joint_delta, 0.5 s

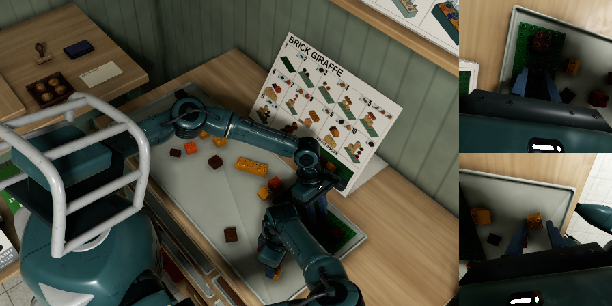R joints 117 32 -127 116 -77 62 -43, 390 -130 57, -1 0 -100, -90 -44 1, 43. L joints 94 -2 -114 48 124 -59 -41, 581 -71 40, 5 -34 -94, -99 -13 0, 30. Torso joints 337. Base. Camera -1 -532 1140, 35 54 -77, 83 -55 -1

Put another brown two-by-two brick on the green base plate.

R452495500491454486518500 L490492498486497505504470 B500500500
